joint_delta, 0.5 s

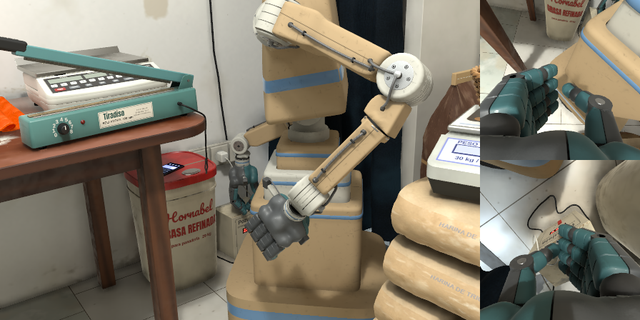R joints -3 16 76 17 -65 -21, 296 -377 225, -1 -1 -100, 96 27 -1, 0, tips 0 -13 179, 43 7 183, 14 7 183, -14 7 183, -43 7 183. L joints -57 37 111 106 -38 -11, 80 308 443, 44 -54 -72, -66 -74 14, 7, tips 0 18 180, 43 -15 183, 14 -15 183, -14 -15 183, -43 -15 183. Torso joints 255. Camera -139 1586 1120, 21 -92 -33, -98 -20 -5

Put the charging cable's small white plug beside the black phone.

R501496499498503694500t500502499i500499500m500499500r500499500l500499500 L500500500500500500501t500500500i500500500m500500500r500500500l500500500
